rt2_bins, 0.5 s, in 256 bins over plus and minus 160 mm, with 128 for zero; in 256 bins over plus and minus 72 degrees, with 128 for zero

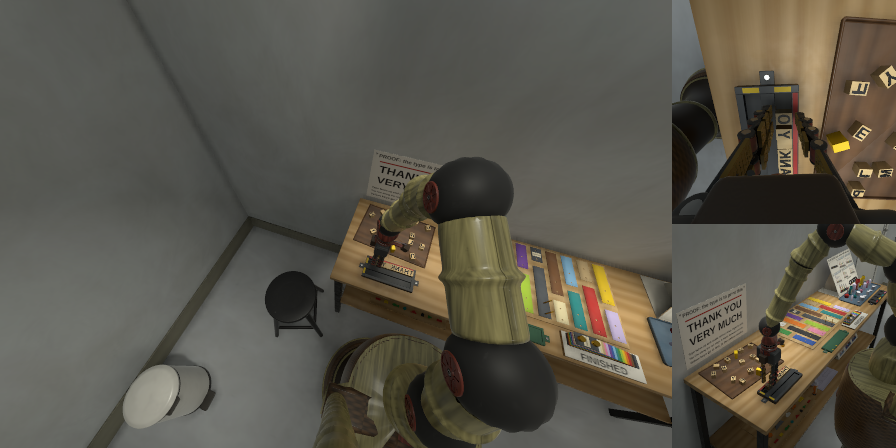R 479 144 60, 0 0 -100, 100 -7 0, 33. Base. Camera 45 213 956, 53 14 -84, 26 -96 0

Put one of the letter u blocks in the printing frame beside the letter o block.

0 163 52 136 128 128 148 191 128 128 128
